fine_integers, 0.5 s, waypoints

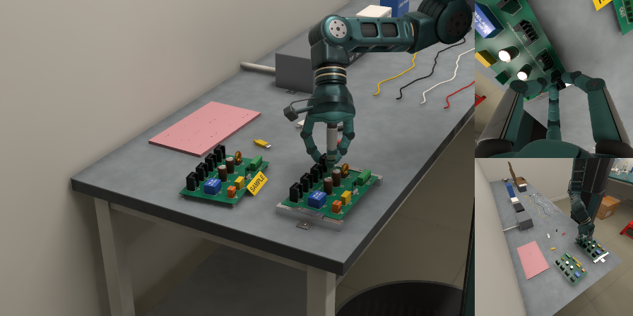R 225 201 51, 0 0 -100, 26 -97 0, 13, tips 0 -11 152, 20 12 153, -9 5 152. Base. Camera -13 1522 763, 27 -84 -47, -96 -29 -4
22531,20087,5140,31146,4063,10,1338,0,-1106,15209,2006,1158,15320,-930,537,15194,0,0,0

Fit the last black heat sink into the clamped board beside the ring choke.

22424,20034,5006,31105,4063,179,55,0,-1035,15218,1196,753,15015,-669,417,15079,0,-1,-2
